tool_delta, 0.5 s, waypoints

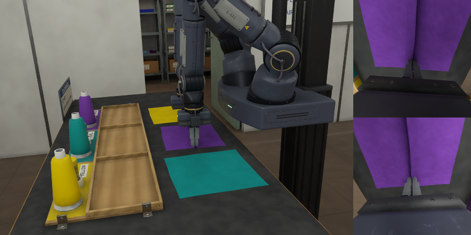R 18 457 1283, 0 100 0, -99 0 -13, 2. L 43 457 1077, 0 100 0, 99 0 11, 2. Base. Camera 470, -1 32 95, 100 5 0

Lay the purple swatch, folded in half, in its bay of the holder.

R500500450500500500498 L500500450499499499498 B500500500
